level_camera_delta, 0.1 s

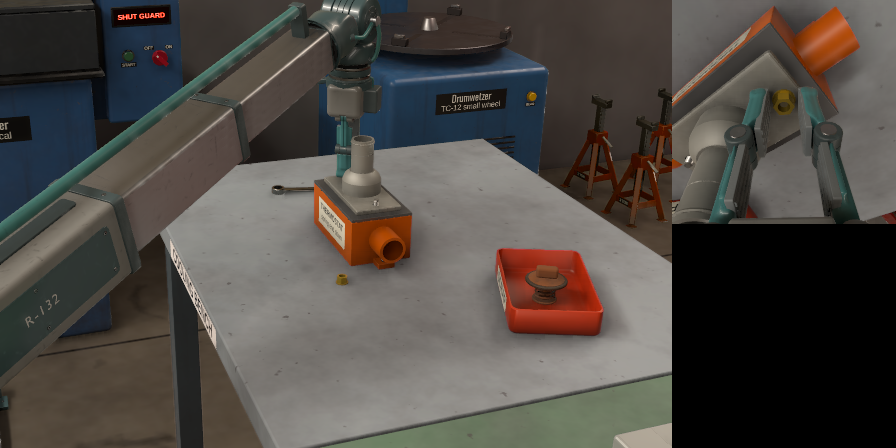R 27 533 1447, 0 100 0, 27 0 96, 21. Base. Camera 635, 1 40 92, 100 -2 0

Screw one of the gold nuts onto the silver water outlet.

R500500500500436500500 B500500500
